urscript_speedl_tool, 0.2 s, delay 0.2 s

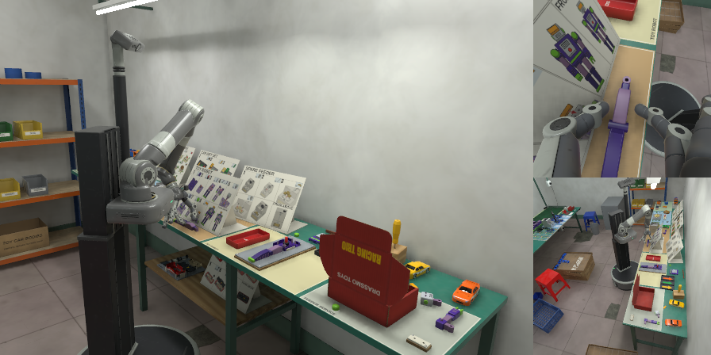R -379 711 1925, 49 80 -36, -61 2 -79, 43, tips 0 -34 176, 30 125 157, 0 32 178, -30 125 157. Base. Camera 1558, 1 24 97, 100 -3 0

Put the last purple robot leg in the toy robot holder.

speedl(in_tool([-0.013, -0.001, 0.014, 0.00, 0.00, 0.00]), a=5)
rq_move(184)
set_thumb([0.000, 0.000, 0.000])
set_index([0.000, 0.000, 0.000])
set_middle([0.000, 0.000, 0.000])
set_ring([0.000, 0.000, 0.000])
set_base([0.000, 0.000, 0.00])
